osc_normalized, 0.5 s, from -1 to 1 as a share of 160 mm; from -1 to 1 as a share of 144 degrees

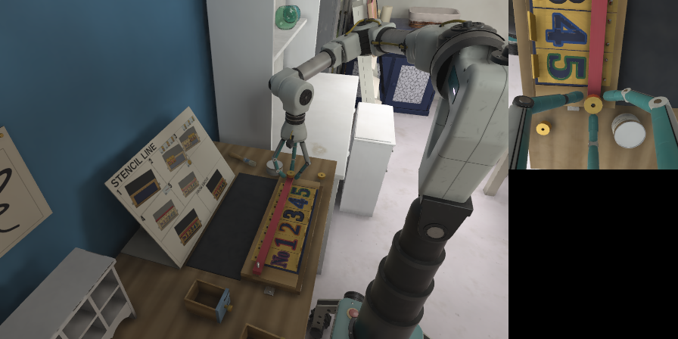R 401 -192 57, 1 0 -100, 93 -36 0, 35, tips 0 -24 199, 21 12 199, -21 12 199. Base. Camera 176 634 716, 32 -73 -60, -92 -39 -2

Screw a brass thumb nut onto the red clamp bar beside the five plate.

[0.001, -0.001, 0.001, -0.002, -0.002, 0.299, 0.74, 0.000, 0.050, 0.000, -0.047, -0.027, 0.000, 0.037, -0.021, 0.000, 0.000, 0.000, 0.000]
